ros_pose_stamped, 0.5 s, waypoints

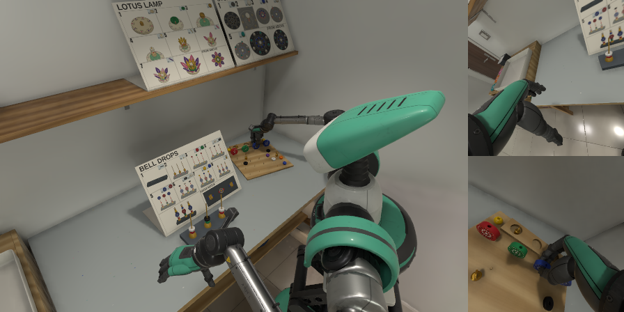R 486 -674 42, 1 -1 -100, 70 -71 1, 8, tips 16 35 124, 24 57 126, 7 57 126, -10 40 59, -21 39 54. L 415 299 231, -1 0 -100, -100 0 1, 96, tips 15 12 123, 21 -106 124, 4 -106 125, -13 -107 122, -28 -104 102. Base. Camera 180 654 883, 26 -78 -56, -95 -31 0
right_pose: {position: {x: 0.4859, y: -0.6736, z: 0.0422}, orientation: {x: 0.925, y: 0.380, z: 0.003, w: 0.005}}
right_gripper: {position: 0.0075}
right_thumb: {thumb_x: 0.0155, thumb_y: 0.0348, thumb_z: 0.1242}
right_index: {index_x: 0.0235, index_y: 0.0574, index_z: 0.1258}
right_middle: {middle_x: 0.0066, middle_y: 0.0571, middle_z: 0.1256}
right_ring: {ring_x: -0.0097, ring_y: 0.0404, ring_z: 0.0590}
right_little: {little_x: -0.0208, little_y: 0.0394, little_z: 0.0536}
left_pose: {position: {x: 0.4151, y: 0.2987, z: 0.2313}, orientation: {x: 0.707, y: -0.707, z: -0.004, w: 0.001}}
left_gripper: {position: 0.0960}
left_thumb: {thumb_x: 0.0151, thumb_y: 0.0120, thumb_z: 0.1231}
left_index: {index_x: 0.0211, index_y: -0.1057, index_z: 0.1242}
left_middle: {middle_x: 0.0040, middle_y: -0.1062, middle_z: 0.1253}
left_ring: {ring_x: -0.0125, ring_y: -0.1069, ring_z: 0.1216}
left_little: {little_x: -0.0281, little_y: -0.1044, little_z: 0.1022}
base: {forward: 0.0000, left: 0.0000, turn_left: 0.000}

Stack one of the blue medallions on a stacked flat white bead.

right_pose: {position: {x: 0.4847, y: -0.6513, z: 0.0924}, orientation: {x: 0.924, y: 0.382, z: 0.003, w: 0.005}}
right_gripper: {position: 0.0000}
right_thumb: {thumb_x: 0.0170, thumb_y: 0.0447, thumb_z: 0.1212}
right_index: {index_x: 0.0224, index_y: 0.0510, index_z: 0.1237}
right_middle: {middle_x: 0.0061, middle_y: 0.0504, middle_z: 0.1227}
right_ring: {ring_x: -0.0101, ring_y: 0.0420, ring_z: 0.0563}
right_little: {little_x: -0.0210, little_y: 0.0404, little_z: 0.0513}
left_pose: {position: {x: 0.4150, y: 0.2988, z: 0.2313}, orientation: {x: 0.707, y: -0.707, z: -0.004, w: 0.001}}
